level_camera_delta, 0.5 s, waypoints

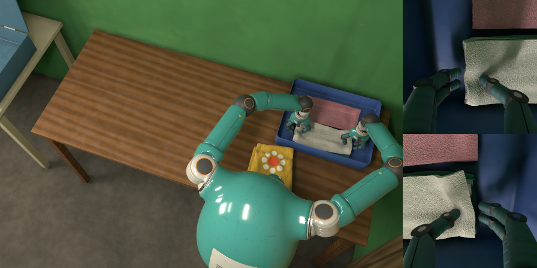R 652 1725 817, -5 100 2, 94 5 -34, 31, tips 0 -25 146, 12 23 147, -12 23 147. L 407 1726 898, 4 100 -2, 94 -4 -34, 31, tips 0 25 146, 12 -23 147, -12 -23 147. Base. Camera 1775, -3 89 46, 100 3 0

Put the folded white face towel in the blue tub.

R517500493497500491498t500504499i500500500m500500500 L483500507504500509497t500496499i500500500m500500500 B500500500
